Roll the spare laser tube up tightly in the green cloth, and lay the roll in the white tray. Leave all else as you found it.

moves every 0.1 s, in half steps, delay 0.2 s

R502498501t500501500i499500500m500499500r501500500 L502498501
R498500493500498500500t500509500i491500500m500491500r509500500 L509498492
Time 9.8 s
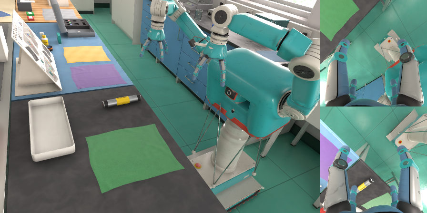C535 R507607514501600500551500414126t500427623i572500623m500572623r428500623e531567581 L557592437500600500449500586126t500573623i573500623m500427623r427500623e618552399

R492504482500494500500t500512500i488500500m500488500r512500500 L521498482
R483512461500486500500t500511499i489500499m500489499r511500499 L540496461
R472520444499478502500t500502501i496500501m500496501r504500501 L558496440
R464526429499472502500t500511502i481500502m500481502r519500502 L570498426e574508437
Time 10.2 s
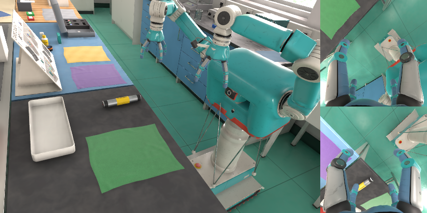C535 R506608511501600500554500416111t500438623i562500624m500562624r438500624e530566579 L560592434500600500449500586126t500573623i573500623m500427623r427500623e619552397

R461530420502470501500t500499500i499500500m500499500r501500500 L576498420e583514439
R461532417502468501500t500499499 L577498421e581520444
R462532419499468502500t500500499i498500499m500498499r502500499 L575498424e577526448
R459530419499468502500t500500499i504500499m500504499r496500499 L563496438e564524460
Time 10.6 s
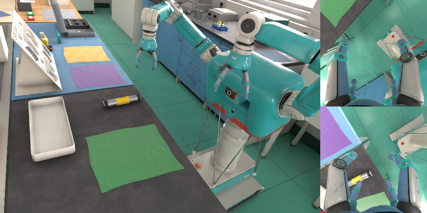C535 R498614495501600501570500429097t500443624i553500625m500553625r447500625e525566565 L575592418500600501449499586126t500573623i573500623m500427623r427500623e634554384

R459530419499470502500 L544496456e545518476
R459532419499470502500 L524498476
R461532420499470502500 L509498492
R462530422499470502500e498542400
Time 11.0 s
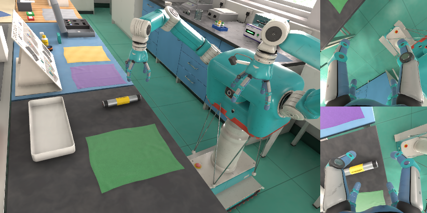C535 R488623475501600500587500450103t500442623i558500624m500558624r442500624e519573540 L587592405500600501449500586126t500573623i573500623m500427623r427500623e649560374

R463528424500470503500e509544396
R471520440500476503500
R481514462499486502500
R489506479499492502500
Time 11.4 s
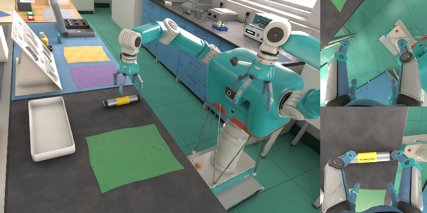C535 R481629460500600500595500468104t500441623i558500623m500558623r442500623e519580523 L587592405501600501449500586126t500573623i573500623m500427623r427500623e649560374

hold
hold
hold
hold
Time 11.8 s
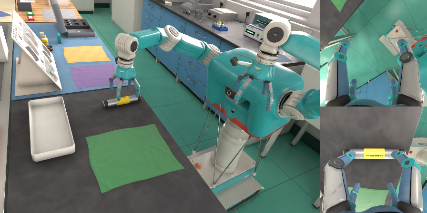C535 R478630456500600500596500473104t500441623i558500623m500558623r442500623e521586514 L587592405501600501449500586126t500573623i573500623m500427623r427500623e649560374

hold
R502494501 L502496501
R502492501 L504494501
hold
hold
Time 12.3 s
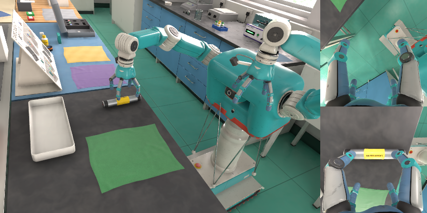C535 R478630456500600500596500473104t500441623i558500623m500558623r442500623e521585514 L587592405501600501449500586126t500573623i573500623m500427623r427500623e649560375

hold
R496510510t500507500i496500500m500496500r504500500
R493528520t500514500i489500500m500489500r511500500
R489548528i489500500m500489500r511500500
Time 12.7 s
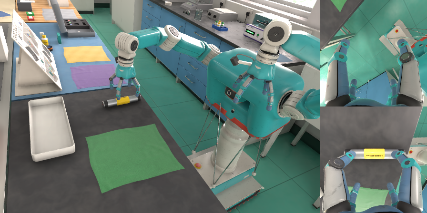C535 R478630456500600500596500473103t500442623i558500623m500558623r442500623e521585514 L587591405501600501449500586126t500573623i573500623m500427623r427500623e650560374

R490558526i489500500m500489500r511500500
R493556517i488500500m500488500r512500500
R498540506t500502500i488500500m500488500r512500500e494512510
R502520501t500504500i488500500m500488500r512500500e498502499
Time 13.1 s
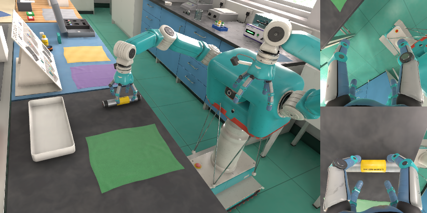C535 R476641461500600500596500473078t500455623i546500623m500546623r454500623e517588521 L587591405501600501449500586126t500573623i573500623m500427623r427500623e650560374

Rt500510500i488500500m500488500r512500500
Rt500512500i487500500m500487500r513500500
Rt500512500i488500500m500488500r512500500
Rt500512500i499500499m500499499r500500499
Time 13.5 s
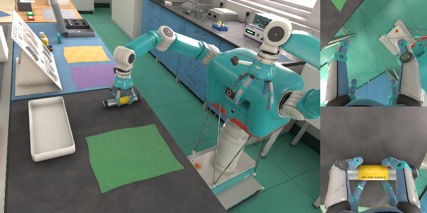C535 R476646462500600500596500473056t500462623i532500624m500532624r468500624e516589522 L587591405500600501449500586126t500573623i573500623m500427623r427500623e650560374

Rt500503500i495500498m500495498r504500498
Rt500504498i487500495m500487495r513500495
Rt500508496i480500493m500479493r520500493
Rt500511495i478500491m500478491r522500491
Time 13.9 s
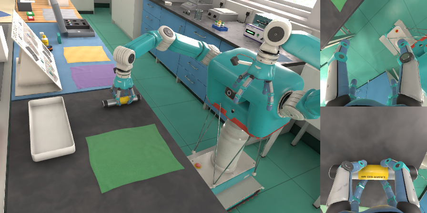C535 R476646462500600500596500473046t500470624i530500624m500529624r471500623e516589522 L587591405501600501449500586126t500573623i573500623m500427623r427500623e650560374

Rr520500492
Rm500480492
Ri479501492
hold
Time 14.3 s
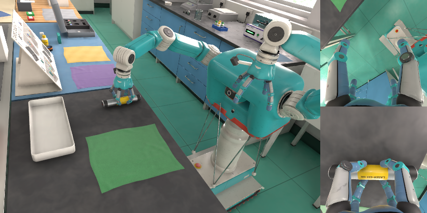C535 R476646462500600500596500473044t500471622i528500623m500528623r473500623e516589522 L587591405501600501449500586126t500573623i573500623m500427623r427500623e650560374

hold
R502480501500504500500
R503462500500510500500
R513446498500518500500
R521442497500526500500 L502498501
R521458497499532502500
